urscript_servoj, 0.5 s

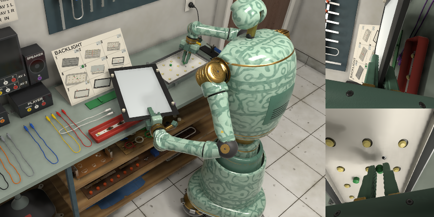R joints 72 22 -64 71 105 -101 -35, 583 -99 53, -5 29 -96, -95 -30 -4, 13. L joints -38 11 40 117 152 -61 3, 309 393 112, 93 -38 1, 1 1 -100, 7. Torso joints 235. Base. Camera -691 1236 1314, 54 -50 -67, -64 -77 6
servoj([1.2637, 0.3844, -1.1193, 1.2451, 1.8347, -1.7557, -0.6097]) # right
rq_move(224) # right
servoj([-0.6583, 0.1928, 0.7010, 2.0412, 2.6444, -1.0591, 0.0438]) # left
rq_move(239) # left
set_torso([0.235])
set_base([0.000, 0.000, 0.0000])

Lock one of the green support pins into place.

servoj([1.3693, 0.3079, -1.3435, 1.3328, 1.6795, -1.9056, -0.3498]) # right
rq_move(255) # right
servoj([-0.6495, 0.1849, 0.7018, 2.0346, 2.6640, -1.0751, 0.0353]) # left
rq_move(255) # left
set_base([0.000, 0.000, 0.0003])
